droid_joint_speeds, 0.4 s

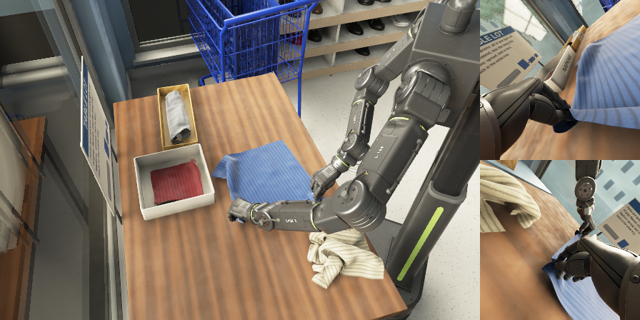R joints 31 -2 -99 88 -9 -53 58, 264 233 834, 12 16 -98, 56 80 20, 0, tips 15 48 102, 17 58 106, 5 34 103, -11 41 102, -23 43 92. L joints 19 68 -61 80 54 5 16, 481 416 833, 28 -8 -96, -92 25 -29, 0, tips 14 -32 105, 22 -40 105, 3 -41 107, -11 -39 102, -23 -40 92. Torso joints 841. Base. Camera 124 1065 1906, 31 -60 -74, -90 -43 -3

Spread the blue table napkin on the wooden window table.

[-0.17, -0.13, 0.07, -0.20, -0.05, 0.03, -0.10, 1.00, 0.000, 0.000, 0.000, 0.000, 0.000, 0.000, 0.000, 0.000, 0.000, 0.000, 0.000, 0.000, 0.000, 0.000, 0.000, 0.16, 0.05, -0.31, -0.10, -0.10, 0.14, 0.21, 1.00, 0.000, 0.000, 0.000, 0.000, 0.000, 0.000, 0.000, 0.000, 0.000, 0.000, 0.000, 0.000, 0.000, 0.000, 0.000, 0.000, 0.000, 0.000, 0.000]
